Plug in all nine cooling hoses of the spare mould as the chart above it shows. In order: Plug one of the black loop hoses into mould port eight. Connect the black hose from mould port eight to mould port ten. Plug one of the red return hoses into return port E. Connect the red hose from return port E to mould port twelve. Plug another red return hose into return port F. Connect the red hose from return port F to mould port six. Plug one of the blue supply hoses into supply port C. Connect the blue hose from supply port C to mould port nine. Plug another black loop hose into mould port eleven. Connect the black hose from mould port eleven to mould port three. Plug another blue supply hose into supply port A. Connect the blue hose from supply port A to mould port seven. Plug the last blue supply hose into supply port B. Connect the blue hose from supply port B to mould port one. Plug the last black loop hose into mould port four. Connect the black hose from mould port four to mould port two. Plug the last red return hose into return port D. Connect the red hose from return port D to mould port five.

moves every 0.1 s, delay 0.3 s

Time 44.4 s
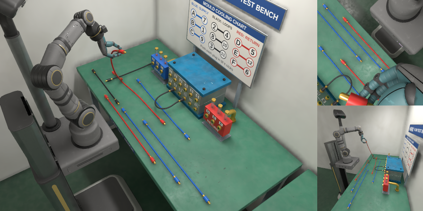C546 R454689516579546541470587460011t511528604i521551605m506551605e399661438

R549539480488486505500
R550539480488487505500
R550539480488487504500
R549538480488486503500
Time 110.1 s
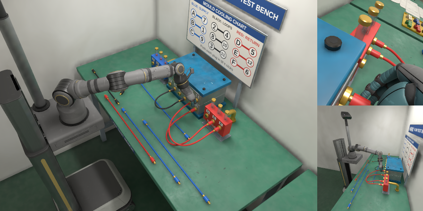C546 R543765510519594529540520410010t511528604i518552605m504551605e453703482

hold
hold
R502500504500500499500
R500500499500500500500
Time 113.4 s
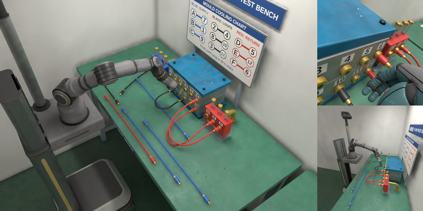C546 R517762532512594532580510441027t512519605i520559605m505559605e443686474

R471510531501477496500
R470509532501477496500
R470508532502478496500e502503502
R470507532502478496500e503505501
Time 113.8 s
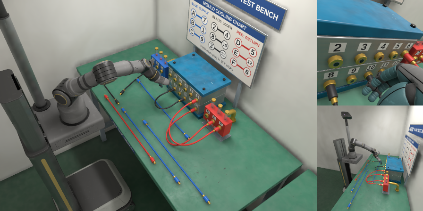C546 R506767543508594534594505465027t512519605i520559605m505559605e443685474

R470507532502478496500e504506501
R469507531502477496500e506507503
R469508532502478496500e508510503
R469510532503478497500
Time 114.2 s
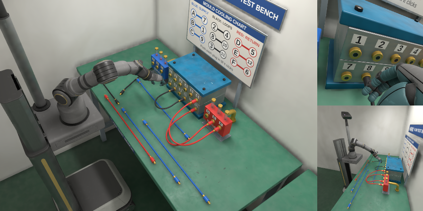C546 R495770555503593536600500493027t512519605i520559605m505559605e443685476

R469514533503478497500
R469520533503477497500
R469526533504478497500
R472527529504481497500e517536508
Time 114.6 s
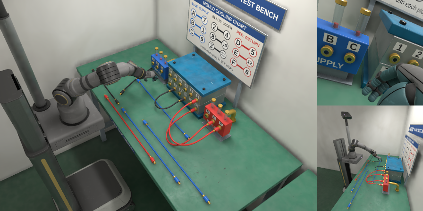C546 R484773567497592538598494521027t512519605i520559605m505559605e446689477

R477525524503485498500e514534508
R486516515502491499500
hold
hold
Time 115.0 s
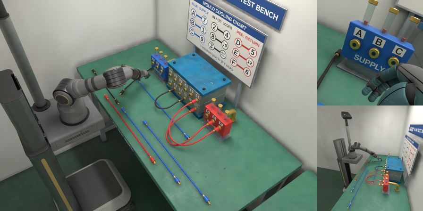C546 R473782579490591540588489546027t512519605i520559605m505559605e451698481

hold
R500500499500500500500
R500501500
R499510505499500499500
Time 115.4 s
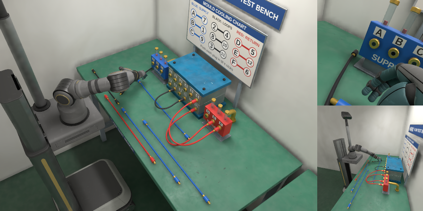C546 R469786582488590541584488553027t512519605i520559605m505559605e453704482

R497519509498501499500
R496524511
R497521509
R499513506
hold
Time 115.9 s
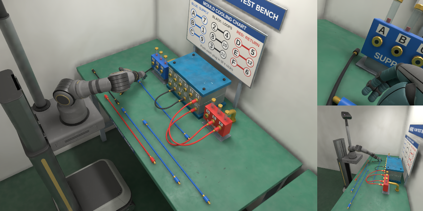C546 R469789584488591540584488553027t512519605i520559605m505559605e454707484

hold
Rt500503500i500497500m500498500
Rt500508500i500491500m500492500
Rt500510500i500495500m500490500
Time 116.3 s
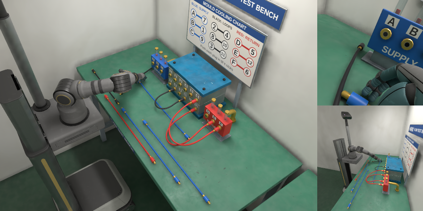C546 R468794586489591539584488552027t513520604i520559605m505559605e455711488

Rt499504500i500494500m500496500
Rt499500500i500498500m500498500
Rt499506498i500495499m500498499
R500502500t500513495i499492497m500495497
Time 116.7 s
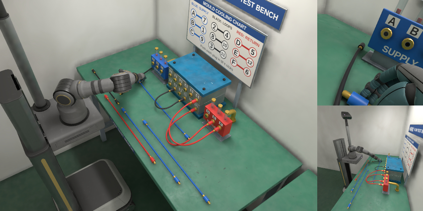C546 R468794586489591539584488552015t514525605i520553606m505553605e455711488

Rt501519493i498490496m500492496
Rt501517494i498490496m500493497
Rt501517494i498489496
hold
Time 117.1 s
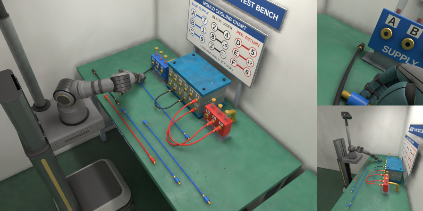C546 R468794586489591539584488552012t514527604i520552606m505551605e455711488

hold
R500491500
R499481499500501500500e497486497
R490472499499504501500t501514495i498491497m499495498e495478498
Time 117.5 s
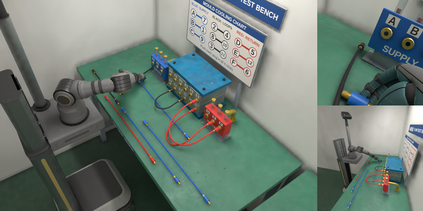C546 R468794586489591539584488552011t514528604i520552605m505550604e455711488

R479470498499508501500t501511497i499492498m500496499
R463475498498512502500
R450482497498515503500t502512496i499491497
R440488497498517503500t502515495i498491497m499494497e496496526
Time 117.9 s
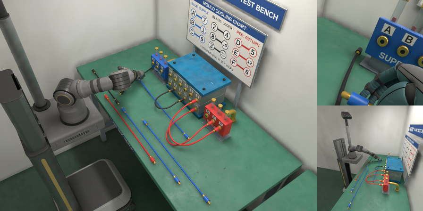C546 R466788586489591539586489550011t513527604i520552605m505551604e454707487

R436492497499518503500t502517494i498490496m499493497e496503534
R434494496499519503500t503517494e495507542
R434494496499519504500e491509548
R434494496499519504500e486512553
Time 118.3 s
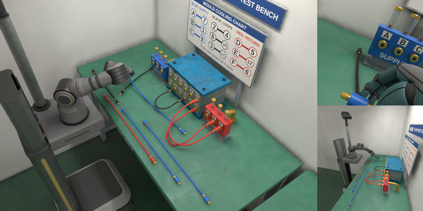C546 R451782586493592539593492535011t513527604i520551605m505551605e453701492

R434495497499519504500e481517557
R435494497499519504500e474516558
R439494496499520504500e467505555
R456494495499521504500e465492543
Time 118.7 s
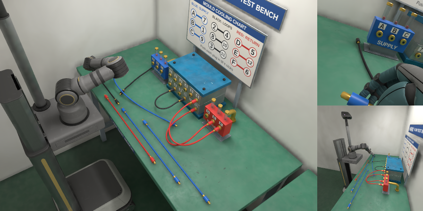C546 R424779585499592540599497510011t513527604i520551605m505550605e450704508

R478493496500522504500e471481526
R510493496500523504500e488479504
R535494496501522505500
R554494496501521505500
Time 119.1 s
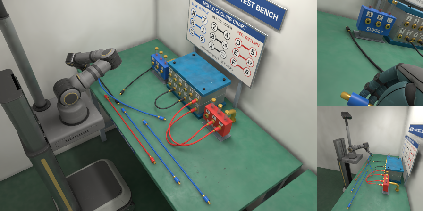C546 R405777583504592538599502485011t513527604i520551605m505550605e440706527

R562495497501520504500t504512496i498492497m500496498
R565495497501519503500
R565495496502519503500e517500472
R565495496502519503500t502512496m500497499e515501474
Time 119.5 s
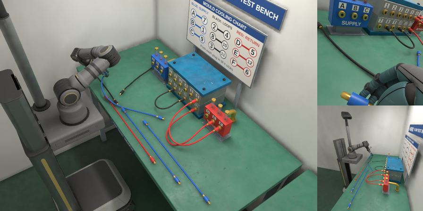C546 R418775582509592538591508459011t513527604i520551605m505550605e439701524

R566495496502519503500t502513496e513504478
R566495497502518502500e510504482
R565495497503518502500t502515495i498490497m500495498e508505486
R564495497503518502500t502517494i498489496e507507490
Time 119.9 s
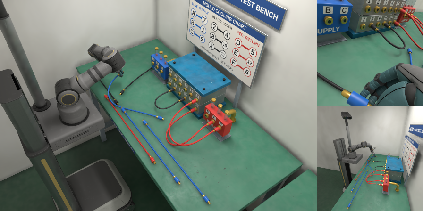C546 R438774581514592537580512441011t515527604i520552605m505550604e446700514

R562495497503517502500m500494497
R558497497502516502500
R552499498502514501500t501517494
R545502499502511500500
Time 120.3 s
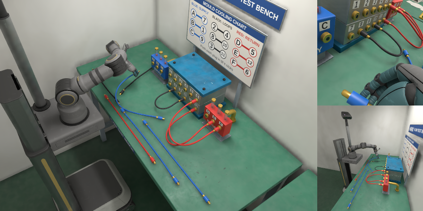C546 R465772580520592535561517423011t515527604i520552605m505550604e449702509

R539504501502508500500
R531505501501506500500
R523504501501504500500
R513503501
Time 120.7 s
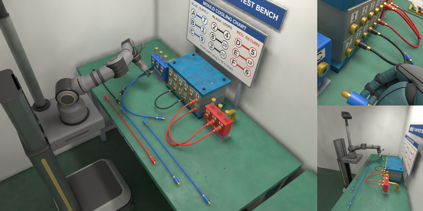C546 R484772579524591534547519414011t514527604i520552605m505550604e450705509

R506501500t501515495i499490497m500496499
Rt501512496i499492497m500498499
hold
Rm500497498
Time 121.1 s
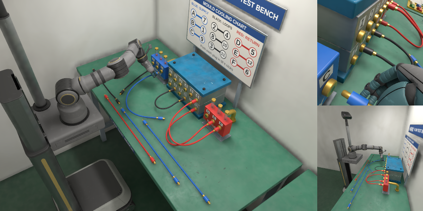C546 R491774580525591533543520412011t514527604i520552605m505550604e450708511

R501499500
R503499501499498502500
R506499503498496504500
R507499504
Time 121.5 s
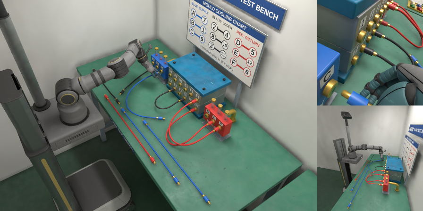C546 R491774580525591533543520412011t514527604i520552605m506551604e450709512

R507499504499498502500
R506500503
R506500503500501500500
hold
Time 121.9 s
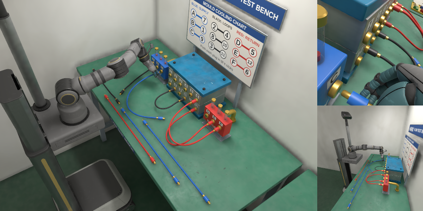C546 R493774581521592533545520413011t514527604i520552605m506551604e449709513

hold
Ri498491498m499496499
Rt502514495i498490497m499495498
R501499500t503516494i498489496m499494498
